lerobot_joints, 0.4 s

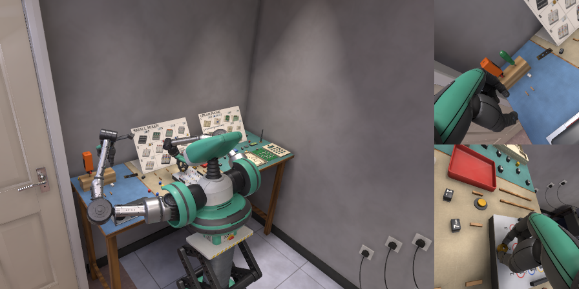R joints 120 16 -120 72 107 -108 165, 543 -154 48, 1 2 -100, -47 -88 -2, 4, tips 14 34 124, 15 62 125, 7 45 62, -10 43 56, -22 42 51. L joints 110 75 -57 107 90 -95 22, 472 329 291, 0 0 -100, -99 17 0, 18, tips 15 -24 125, 15 -70 125, 7 -43 74, -10 -40 66, -21 -39 60. Torso joints 192. Base. Camera -784 764 1065, 66 -60 -45, -63 -77 8
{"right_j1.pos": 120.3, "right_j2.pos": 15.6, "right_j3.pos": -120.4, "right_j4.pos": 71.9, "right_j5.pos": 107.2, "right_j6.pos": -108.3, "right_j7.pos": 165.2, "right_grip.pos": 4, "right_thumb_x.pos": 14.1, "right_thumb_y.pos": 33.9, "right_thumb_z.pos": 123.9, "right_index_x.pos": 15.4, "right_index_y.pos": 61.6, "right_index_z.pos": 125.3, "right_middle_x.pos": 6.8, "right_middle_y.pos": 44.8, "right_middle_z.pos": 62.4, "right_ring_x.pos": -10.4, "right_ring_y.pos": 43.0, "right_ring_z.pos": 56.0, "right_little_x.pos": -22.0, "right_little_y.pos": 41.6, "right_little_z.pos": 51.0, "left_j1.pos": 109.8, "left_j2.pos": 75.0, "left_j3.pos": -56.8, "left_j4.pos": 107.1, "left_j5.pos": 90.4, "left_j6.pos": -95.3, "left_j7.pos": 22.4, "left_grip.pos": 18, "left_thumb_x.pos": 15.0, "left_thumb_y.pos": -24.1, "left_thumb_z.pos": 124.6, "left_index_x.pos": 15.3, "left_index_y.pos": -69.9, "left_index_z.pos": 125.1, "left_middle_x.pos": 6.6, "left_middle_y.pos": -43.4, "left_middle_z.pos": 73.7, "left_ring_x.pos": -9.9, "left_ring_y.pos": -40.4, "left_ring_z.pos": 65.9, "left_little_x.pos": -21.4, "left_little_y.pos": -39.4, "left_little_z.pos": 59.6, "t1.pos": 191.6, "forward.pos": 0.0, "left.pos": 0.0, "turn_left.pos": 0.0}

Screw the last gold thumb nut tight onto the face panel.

{"right_j1.pos": 119.6, "right_j2.pos": 15.4, "right_j3.pos": -120.1, "right_j4.pos": 70.5, "right_j5.pos": 108.3, "right_j6.pos": -109.0, "right_j7.pos": 166.2, "right_grip.pos": 0, "right_thumb_x.pos": 18.6, "right_thumb_y.pos": 45.0, "right_thumb_z.pos": 120.3, "right_index_x.pos": 16.7, "right_index_y.pos": 51.3, "right_index_z.pos": 122.1, "right_middle_x.pos": 6.8, "right_middle_y.pos": 45.0, "right_middle_z.pos": 63.1, "right_ring_x.pos": -10.7, "right_ring_y.pos": 42.6, "right_ring_z.pos": 55.5, "right_little_x.pos": -21.3, "right_little_y.pos": 40.8, "right_little_z.pos": 51.2, "left_j1.pos": 109.9, "left_j2.pos": 74.8, "left_j3.pos": -56.8, "left_j4.pos": 106.9, "left_j5.pos": 90.3, "left_j6.pos": -95.4, "left_j7.pos": 22.4, "left_grip.pos": 18, "left_thumb_x.pos": 14.9, "left_thumb_y.pos": -24.2, "left_thumb_z.pos": 124.6, "left_index_x.pos": 15.1, "left_index_y.pos": -69.7, "left_index_z.pos": 125.0, "left_middle_x.pos": 6.5, "left_middle_y.pos": -43.5, "left_middle_z.pos": 73.9, "left_ring_x.pos": -9.9, "left_ring_y.pos": -40.6, "left_ring_z.pos": 65.7, "left_little_x.pos": -21.2, "left_little_y.pos": -39.4, "left_little_z.pos": 59.6, "t1.pos": 191.4, "forward.pos": 0.1, "left.pos": -0.1, "turn_left.pos": 0.0}
